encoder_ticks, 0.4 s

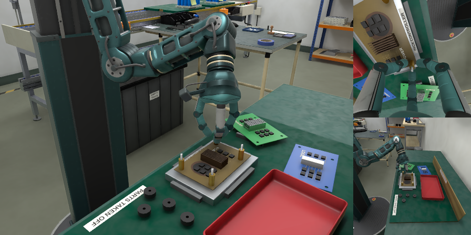R joints -42 7 112 -40 -103 -119, 376 176 68, 0 0 -100, -83 55 0, 23, tips 0 -20 152, 17 10 152, -17 10 152. Torso joints 705. Base. Camera 842 -242 428, -75 49 -46, 54 84 0
1568,2122,3323,1597,874,694,23,0,-20,152,17,10,152,-17,10,152,705,0,0,2048

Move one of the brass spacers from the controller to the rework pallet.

1568,2115,3309,1600,892,708,13,0,-14,152,13,8,152,-13,8,152,705,0,0,2048
